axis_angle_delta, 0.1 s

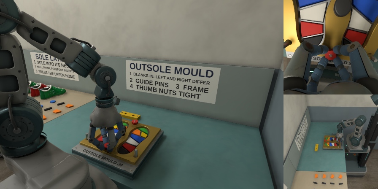R 285 32 61, 0 0 -100, -58 -81 0, 24, tips 0 -21 156, 21 0 156, 0 21 157, -22 0 156. Base. Camera -138 -315 450, 84 42 -34, 44 -90 0

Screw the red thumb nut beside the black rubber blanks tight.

position: -0.1 0.0 0.1; rotation: 0.00 0.00 -1.00 30.5; gripper: 0.9; thumb: 0.0 1.3 -0.6; index: -2.0 0.0 -1.1; middle: 0.0 -2.1 -1.1; ring: 1.9 0.0 -1.0
base: 0.0 0.0 0.0
